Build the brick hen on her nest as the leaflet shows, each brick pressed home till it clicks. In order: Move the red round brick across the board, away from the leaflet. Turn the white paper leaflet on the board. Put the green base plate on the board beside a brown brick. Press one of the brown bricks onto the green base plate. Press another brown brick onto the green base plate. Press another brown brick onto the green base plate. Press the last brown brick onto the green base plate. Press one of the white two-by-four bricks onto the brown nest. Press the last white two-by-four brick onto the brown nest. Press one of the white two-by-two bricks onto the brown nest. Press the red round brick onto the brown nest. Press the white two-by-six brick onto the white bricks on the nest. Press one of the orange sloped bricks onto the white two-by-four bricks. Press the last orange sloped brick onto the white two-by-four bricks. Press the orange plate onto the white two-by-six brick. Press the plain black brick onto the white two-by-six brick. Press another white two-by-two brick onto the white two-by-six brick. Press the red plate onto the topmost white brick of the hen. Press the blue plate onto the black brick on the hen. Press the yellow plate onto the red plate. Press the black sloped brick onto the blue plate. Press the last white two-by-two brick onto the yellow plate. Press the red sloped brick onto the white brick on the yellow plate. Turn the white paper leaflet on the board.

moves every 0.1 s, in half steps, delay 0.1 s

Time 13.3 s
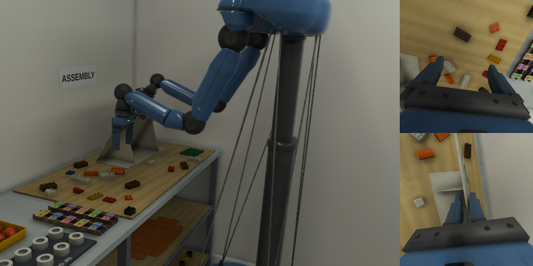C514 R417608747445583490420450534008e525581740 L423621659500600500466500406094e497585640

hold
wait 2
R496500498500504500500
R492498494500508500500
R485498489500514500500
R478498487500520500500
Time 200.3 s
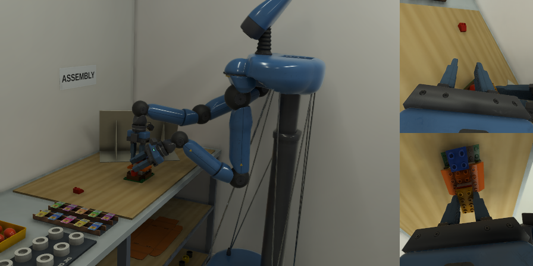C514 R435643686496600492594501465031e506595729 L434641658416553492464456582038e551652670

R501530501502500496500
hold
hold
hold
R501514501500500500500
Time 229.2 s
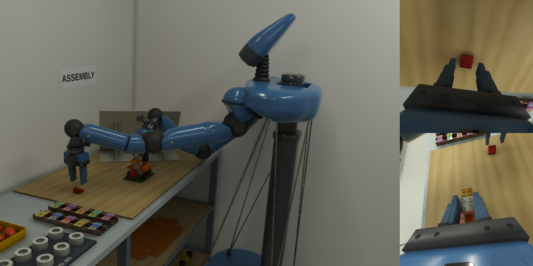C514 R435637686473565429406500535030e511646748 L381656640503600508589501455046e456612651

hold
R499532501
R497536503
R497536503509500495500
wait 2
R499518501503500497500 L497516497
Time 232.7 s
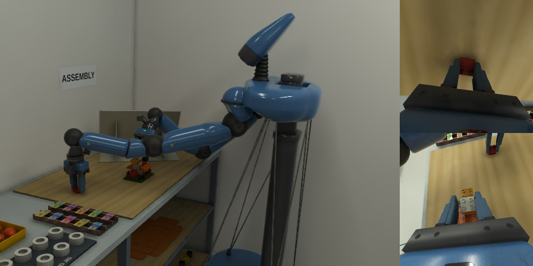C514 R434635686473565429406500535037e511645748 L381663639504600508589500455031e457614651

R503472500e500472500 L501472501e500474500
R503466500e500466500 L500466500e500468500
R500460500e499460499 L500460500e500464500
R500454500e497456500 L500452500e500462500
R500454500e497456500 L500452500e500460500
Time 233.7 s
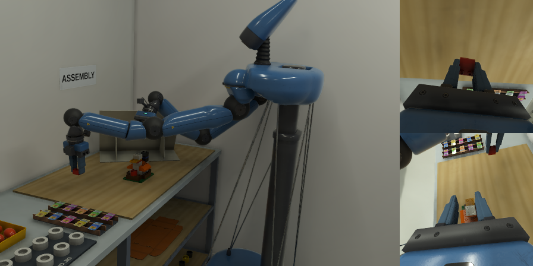C514 R434615686473565429406500535037e511625748 L381642639504600508589500455031e456594651

R501464499e500464500 L500462500e500466500
R500468500e500466500 L500466500e500468500
R501468501e500466500 L500466500e500468500
R501468501e501466501 L501468501e501468499
R500462500e500460500 L501462501e500464500
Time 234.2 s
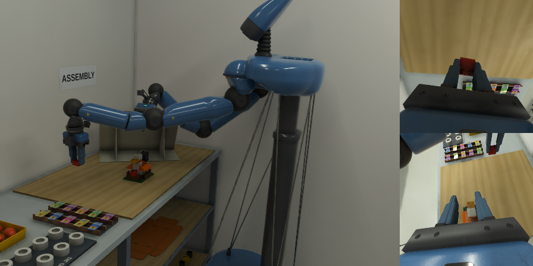C514 R434605686473565429406500535037e511615748 L381633639504600508589500455031e456584651

R500460500e500460500 L501460499e500462500
R503460500e500460500 L501460499e500462500
R503462500e500460500 L500462500e500462500
R500462500e500460500 L500462500e500462500
R500462500e500460500 L500462500e500464500
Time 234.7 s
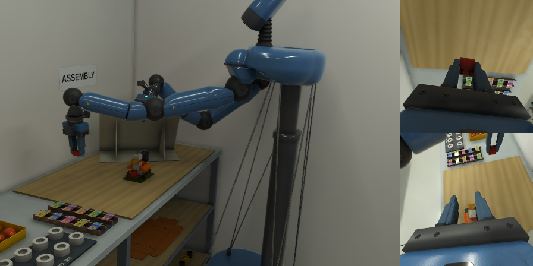C514 R435594686473565429406500535037e511604748 L381622639504600508589500455031e456573651

R500460500e500460500 L500462500e500464500
R500460500e500460500 L500460500e500464500
R500462500e500462500 L501460501e500464500
R503462500e500462500 L501460501e500464500
R503462500e500462500 L500462500e500464500
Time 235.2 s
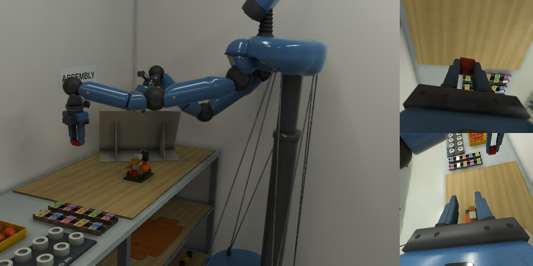C514 R435584686473565429406500535037e511594747 L381611639504600508589500455031e456563651

R500462500e500462500 L500462500e500464500
R500462500e500462500 L501462499e500464500
R500464500e500462500 L501464499e501464499
R501462501e500460500 L500462500e500462500
R501462501e500462500 L500462500e500462500
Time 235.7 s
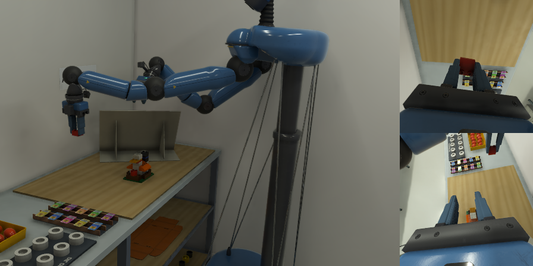C514 R434573686473565429406500535037e511583747 L381601639504600508589500455031e456553651

R500462500e500462500 L500460500e500464500
R501464499e500464500 L501464501e500466500
R501464499e500462500 L500464500e500466500
R501464501e500462500 L500464500e500464500
R501462501e500462500 L500462500e500464500
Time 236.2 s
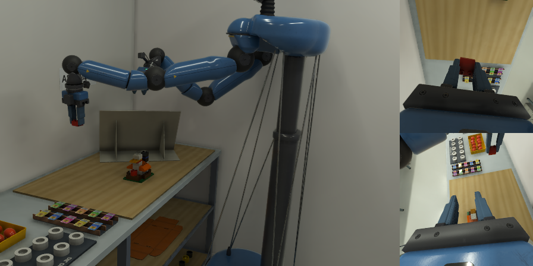C514 R434563686473565429406500535037e511573747 L381591639504600508589500455031e456542651

R500462500e500462500 L501462501e500464500
R500462500e500460500 L501460501e500464500
R500460500e500460500 L500460500e500462500
R503462500e500462500 L501464499e500464500
R503466500e503464500 L501466499e501466499
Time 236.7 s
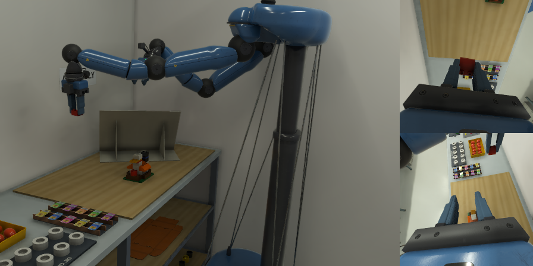C514 R434553686473565429406500535037e511563748 L381581639504600508589500455031e456532651

R500472500e504466502 L500470500e501466499
R500478500e503472500 L500478500e500472500
R500486500e501482501 L500486500e500484500
R500492500e500492500 L500492500e501492501
hold
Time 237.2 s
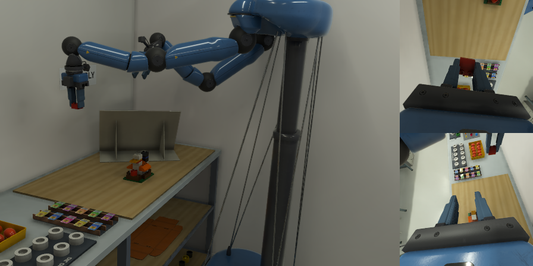C514 R434548686473565429406500535037e512557748 L381575639504600508589500455031e457526651

hold
hold
L501498501
L507504505500508503500
L512510511498522504500
L521522521497538505500
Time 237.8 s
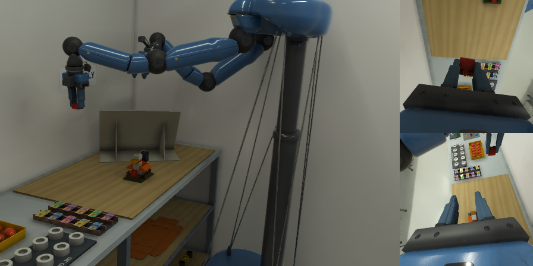C514 R434547686473565429406500535037e512557748 L382577640503600507586501448031e458531652

L527530530497552508500
L532536533497560508500
L533538534495564507500
L533538534495564507500
L533538534495564507500
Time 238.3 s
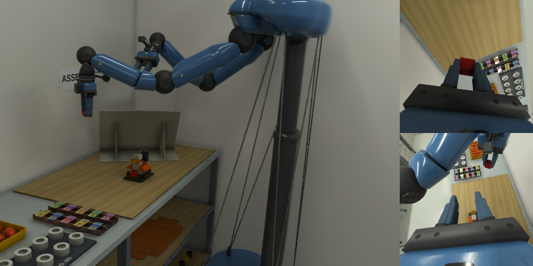C514 R434547686473565429406500535037e511557748 L391588650497600502538503408031e467552658

L533540534494564505500
L535540533493564504500
L536540535493564501500
L539538535493564501500
L539538535494564500500
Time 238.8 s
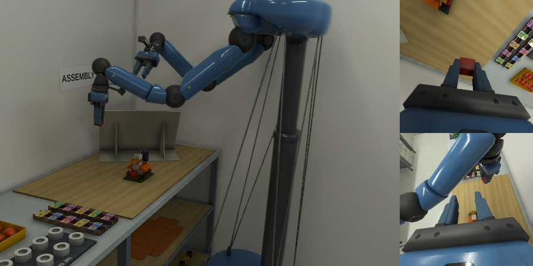C514 R434547686473565429406500535037e512557748 L401599660495600498477497403031e479566665

L541540533495564497500
L542540535496564496500
L543540536496564496500
L543542536496564496500
L545542535497564494500
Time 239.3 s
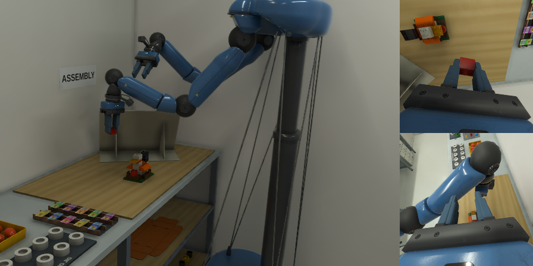C514 R434547686473565429406500535037e511557748 L412609669497600497429495430031e490576670

L543544536497564494500
L545546538497564494500
L547546538497564497500
L547546538497566497500
L546546539496566498500
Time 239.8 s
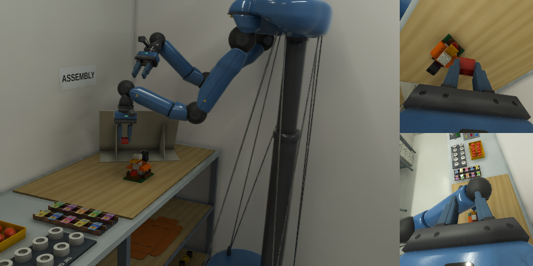C514 R434547686473565429406500535037e511557748 L424622679499600495401498485031e502583673

L544544541496562498500
L542540538496554498500
L535532530496546498500
L524524521497532500500
L513514512497518500500
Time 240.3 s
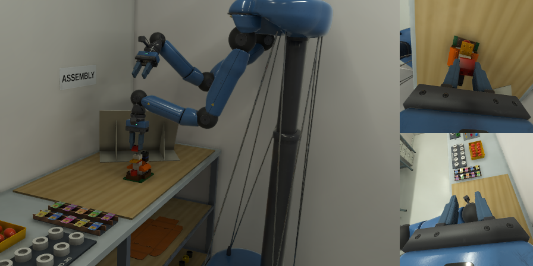C514 R434547686473565429406500535037e511557748 L435633689497600492406499533031e513587676

L507506505500508500500
hold
hold
hold
L500506500499500499500
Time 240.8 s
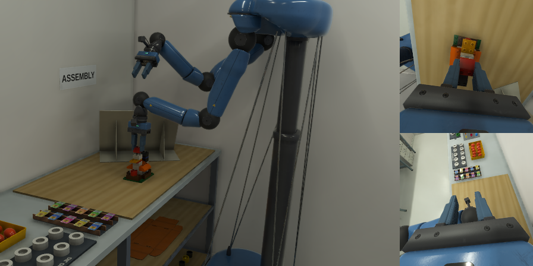C514 R434547686473565429406500535037e511557748 L435633689496600492406499535031e514588676

L500510497
L500508497
L499506499
L500504500
L500504500
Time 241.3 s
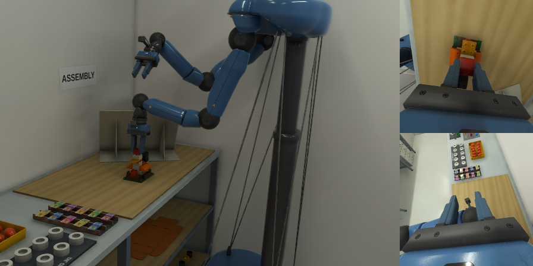C514 R434547686473565429406500535037e511557748 L435635689497600492406500535031e514588676

L503508500
L501514499
L501518499
L501516499
L501516499
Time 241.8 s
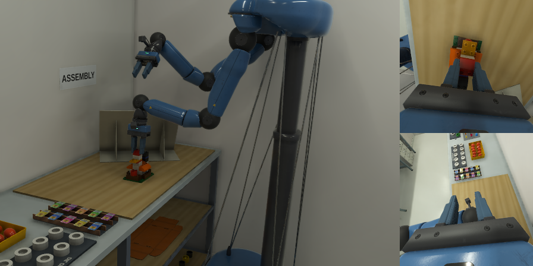C514 R435547686473565429406500535037e512557748 L435636689497600492406500535031e514588676

hold
L501516499500500497500
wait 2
L500508500
L500502500500500500510
L500500500500500500507
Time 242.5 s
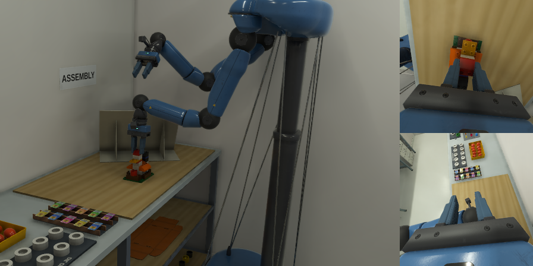C514 R434547686473565429406500535037e512557748 L435636689497600492406500535031e514588676

hold
hold
hold
hold
R501500501 L500496500
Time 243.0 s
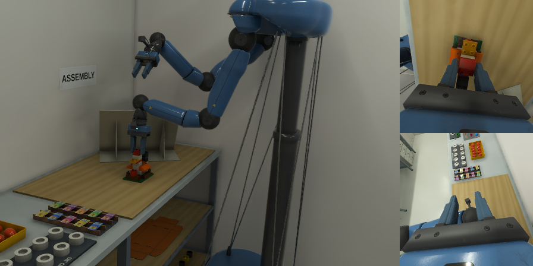C514 R435547686473565429406500535037e511557748 L435636689497600492406500535038e514588676

R504494507 L500486500
R506486516 L500474503
R511476530 L501466507501502501500
R515468540 L501460516503506503513
R515470540 L499454538507514507500
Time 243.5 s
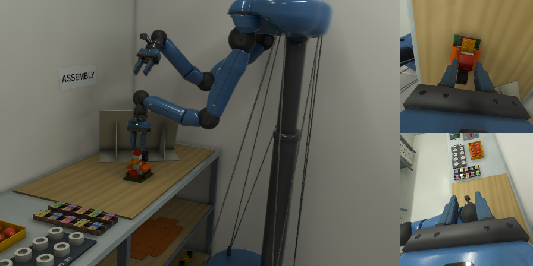C514 R437542693473565429406500535037e511557750 L435628691495600494408498539038e514587676

R512476535 L498448561512522511500
R510490523 L497448575515528514500
R506500513 L497450583515532516500
L498454591514534519500
R500500500 L496456592514534522500
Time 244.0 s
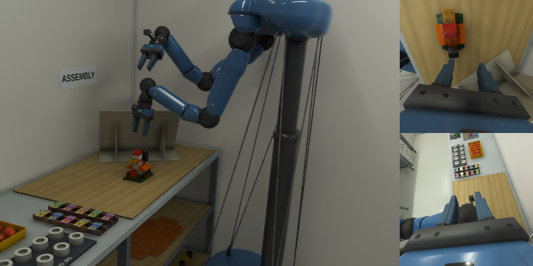C514 R439540698473565429406500535037e510557753 L434615711481598508422480559051e514587680

L498458591513534523500
L498458591513534523500
L498458593513534523500
L496460592510534523500
L496462592507532523500
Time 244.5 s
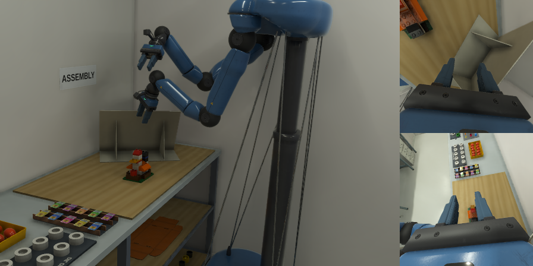C514 R439540698473565429406500535037e510557753 L433604737466590527452458577051e515587685

L496464589507530523500
L496474579505528520500
L496486565502522514500
L496494544501514510500
L499496525500510506500
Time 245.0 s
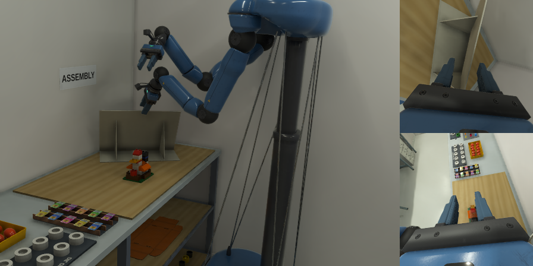C514 R438540698473565429406500535037e510557753 L431598757459583538479451584051e513585691

L501498510
L501500501
hold
hold
R496494490
R493486477
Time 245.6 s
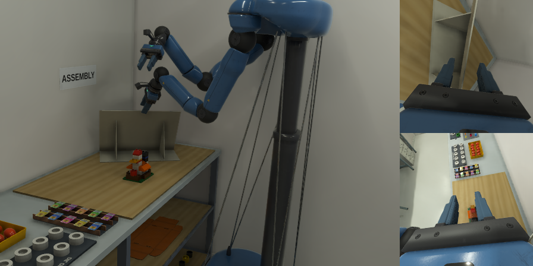C514 R438540698473565429406500535037e510556753 L432598758460583539480450585051e513584692

R487474455
R478464436
R475458423
R473456419
R473456419
